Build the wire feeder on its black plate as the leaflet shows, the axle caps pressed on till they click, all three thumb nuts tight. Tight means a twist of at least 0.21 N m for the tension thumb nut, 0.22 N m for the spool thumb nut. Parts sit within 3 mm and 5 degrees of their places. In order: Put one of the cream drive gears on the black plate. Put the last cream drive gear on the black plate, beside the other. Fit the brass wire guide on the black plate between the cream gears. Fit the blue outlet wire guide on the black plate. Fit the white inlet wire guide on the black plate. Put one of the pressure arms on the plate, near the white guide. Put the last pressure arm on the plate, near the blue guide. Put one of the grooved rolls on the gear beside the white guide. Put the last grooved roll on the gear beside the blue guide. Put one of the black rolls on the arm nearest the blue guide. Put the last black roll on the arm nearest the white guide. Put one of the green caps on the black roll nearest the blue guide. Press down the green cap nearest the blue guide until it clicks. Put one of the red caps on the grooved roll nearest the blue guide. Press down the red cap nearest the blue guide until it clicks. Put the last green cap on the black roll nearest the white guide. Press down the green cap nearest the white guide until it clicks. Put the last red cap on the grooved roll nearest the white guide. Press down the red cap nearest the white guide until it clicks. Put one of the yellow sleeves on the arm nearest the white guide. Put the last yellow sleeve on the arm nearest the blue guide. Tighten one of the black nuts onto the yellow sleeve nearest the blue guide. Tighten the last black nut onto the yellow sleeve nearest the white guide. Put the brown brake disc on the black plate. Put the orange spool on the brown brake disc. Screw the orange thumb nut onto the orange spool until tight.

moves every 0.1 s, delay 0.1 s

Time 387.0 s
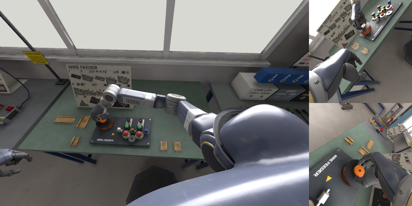C552 R419643324500600499400500500034t514524624i525572625m506573625r490540563l479539557e522602321 L358630262501600501456502410017t515476625i516431626m507457574r490459566l478461559e390605185 E474552

R502499500500527500500t504520495r500500497l500500498
R502499501501528500500i498488498r500500497l500500498e495503497
R503499501501528500500
R503499501500528500500t506520495r500501497l500501498
R503499501500528499500
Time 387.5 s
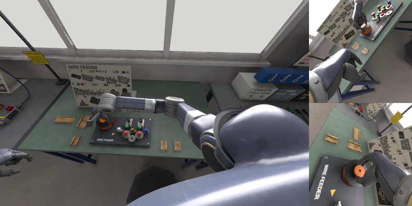C552 R419643324499600500410499544034t512524624i525571626m506573625r490540559l479540553e521605319 L358630262501600501456502410017t515476625i516431626m507457574r490459566l478461559e390605185 E474552

R503499501500524499500
R503499502500517500500t509520495i497488497m500487496r500501499l500501499
R502499500500498500500
hold
Rt511521494r499501499
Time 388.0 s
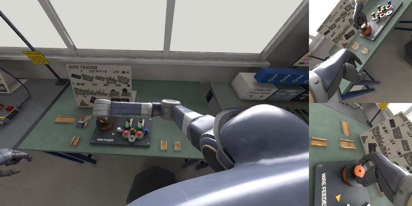C552 R419643324499600500425499566033t512524624i525571625m506572625r490542557l478542551e517607316 L358630262501600501456502410017t515476625i516431626m507457574r490459566l478461559e390605185 E474552

hold
hold
R502499499500510500500
R502499499500520500500
R502499499500523500500
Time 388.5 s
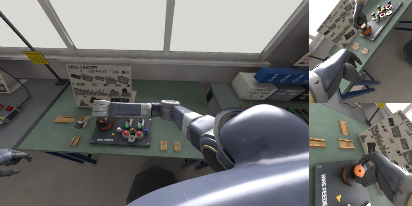C552 R418643323499600500431499572033t512524624i526571625m506573625r490542556l478542551e516607315 L358630262501600501456501410017t515476625i516431626m507457574r490459566l478461559e390605185 E474552

R502499500500523500500t512521495i496488497r500501500e481496494
R503499500500524500500
R503499501500523499500t514521495
R504499500500515499500
Rt515522494
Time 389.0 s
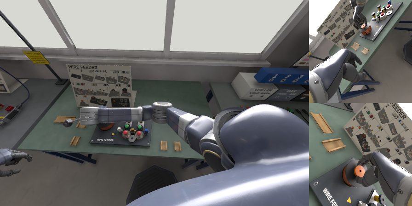C552 R418643323499600500464500593034t510524624i526570625m507574625r490543556l478542551e507606312 L358630262501600501456502410017t515476625i516431626m507457574r490459566l478461559e390605185 E474552

hold
Rt516521494i496488497
hold
hold
R505498501t500509498i498494499m499492498
R505497501t492498500i501500500m501500500
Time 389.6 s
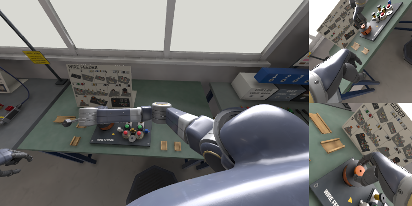C552 R418643323499600500465499594032t520526624i525570625m507574626r490543556l478542551e506606311 L359630262501600501456502410017t515476625i516431626m507457574r490459566l478461559e390605185 E474552

Rt492497500i500502500m500501500
Rt493496500i500503500m500502500
Rt496496500i499503500m500503500
Rt498491500i499507500m500507500r500499502l500499501
Rt501490500i499510499r500500504l500500503
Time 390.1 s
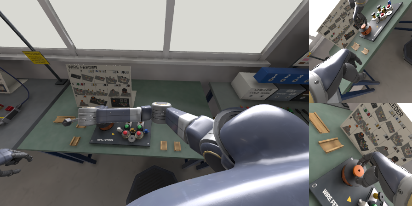C552 R419642323499600500467499594039t513521624i526574626m507576626r490543556l478542551e505605311 L358629262501600501456501410017t515476625i516431626m507457574r490459566l478461559e390605185 E474552

Rt502493500i498507499m499503499r500499504l500499504
Rt503497500
Ri499499500r500497504l501498504
Rr500498504
Rr500499505l501499503
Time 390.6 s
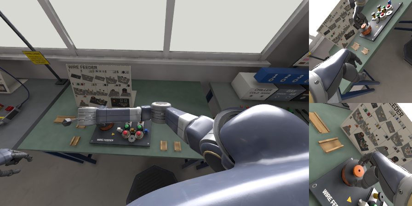C552 R419642323499600500467500594056t514512624i524583625m506582625r490541561l478540556e505605311 L358629262501600501456502410017t515476625i516431626m507457574r490459566l478461559e390605185 E474552

Rr500500502
R501499499r500500502l500500501
Rl500500501
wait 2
R501487500
R502474500
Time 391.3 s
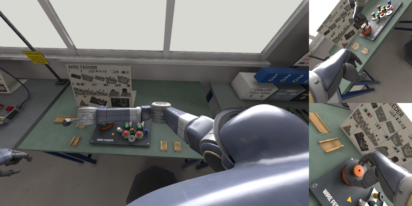C552 R418642323499600500467500594056t515511624i524582625m506582625r490540566l478539560e505605311 L358629262501600501456501410017t515476625i516431626m507457574r490459566l478461559e390605185 E474552

R508465500500499500500e499487509
R515461502500498500500e505487513
R528468507500496500500e518494515
R539478510500494500500
R545486511500493500500
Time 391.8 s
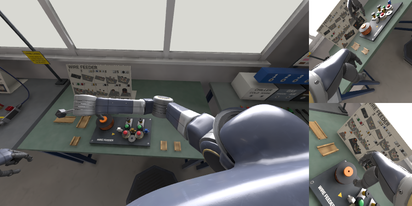C552 R425625325499600501464499593056t515511624i524582625m506582625r490540566l478539560e508600317 L358629262501600501456502410017t515476625i516431626m507457574r490459566l478461559e390605185 E474552

R547490511500492500500
R547492510499492499500e543509506
R546492511500493499500e543507503
R546492511500493499500e543507500
R545492510499493500500e542507496
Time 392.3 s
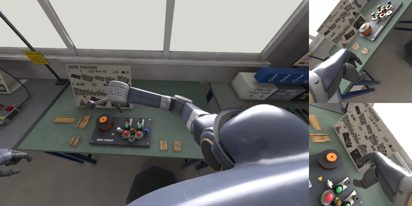C552 R450619331499600501451499587056t515511624i524582625m506582625r490540566l478539560e532606320 L358629262501600501456502410017t515476625i516431626m507457574r490459566l478461559e389605185 E474552

R540493509500494500500
R534493508500495499500
R525495506500496499500
R516497504500497500500
R508498502
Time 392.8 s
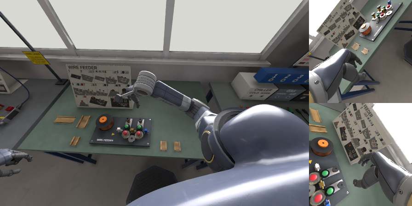C552 R470616336499600500441499581056t515511624i524582625m506582625r490540566l478539560e550610317 L358630262501600501456502410017t515476625i516431626m507457574r490459566l478461559e389605185 E474552

hold
R502500499
hold
hold
hold
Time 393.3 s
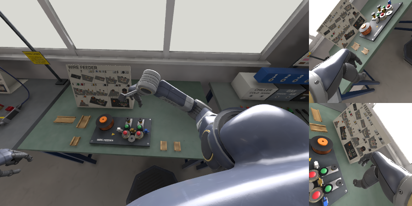C552 R472615336499600500440499580056t515511624i524582625m506582625r490540566l478539560e552610316 L358630262501600501456501410017t515476625i516431626m507457574r490459566l478461559e389605185 E474552

hold
hold
hold
hold
hold
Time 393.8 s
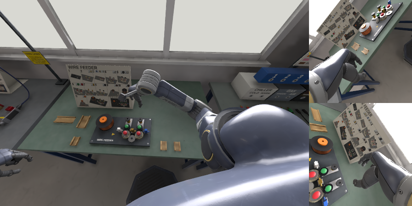C552 R472615336499600500440499580056t515511624i524582625m506582625r490540566l478539560e552610316 L358630262501600501456501410017t515476625i516431626m507457574r490459566l478461559e389605185 E474552

done
